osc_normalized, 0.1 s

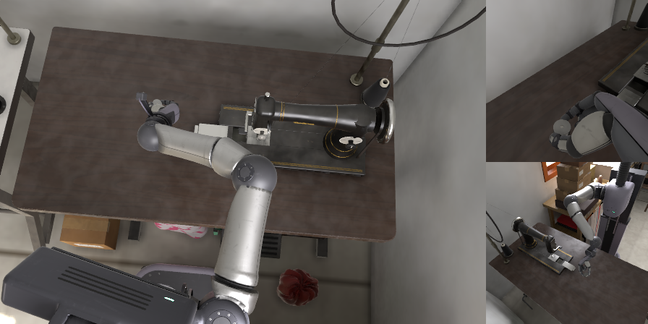R 603 68 110, 52 59 -61, 45 -80 -39, 11, tips 12 23 104, 13 56 105, 5 37 56, -9 35 49. Camera 109 -154 1239, 30 -2 -96, 8 -100 5

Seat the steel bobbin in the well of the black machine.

[0.002, -0.071, -0.014, -0.023, 0.022, -0.113, 1.00, 0.000, 0.000, 0.000, 0.000, 0.000, 0.000, 0.000, 0.000, 0.000, 0.000, 0.000, 0.000]
